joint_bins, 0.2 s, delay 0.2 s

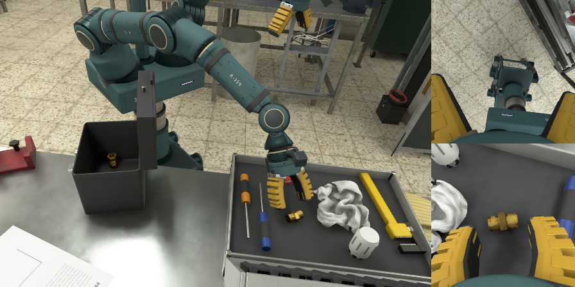R joints -16 72 -14 49 -45 32 57, 840 -79 990, 64 -17 -75, -26 -97 0, 50. L joints -12 21 0 85 -20 79 17, 546 173 1246, 0 0 -100, 0 -100 0, 87. Torso joints 155. Camera 1051 -539 1537, -56 52 -64, 64 77 7

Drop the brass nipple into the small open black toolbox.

132 135 132 115 130 133 121 30 128 128 128 128 128 128 128 254 128
